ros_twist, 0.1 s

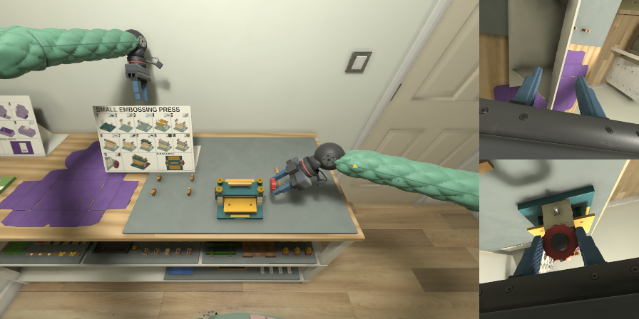R 560 -133 124, -1 71 -71, -100 -1 0, 49. L 888 416 303, -50 0 -87, -87 1 50, 50. Base. Camera 146 -1 673, 71 0 -71, 0 -100 0

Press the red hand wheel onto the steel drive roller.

right_twist: {linear: {x: 0.003, y: -0.004, z: -0.183}, angular: {x: 0.03, y: 0.03, z: -0.07}}
right_gripper: {position: 0.036}
left_twist: {linear: {x: 0.000, y: 0.000, z: 0.000}, angular: {x: 0.00, y: 0.00, z: 0.00}}
left_gripper: {position: 0.050}
cmd_vel: {linear: {x: 0.000, y: 0.000}, angular: {z: 0.00}}
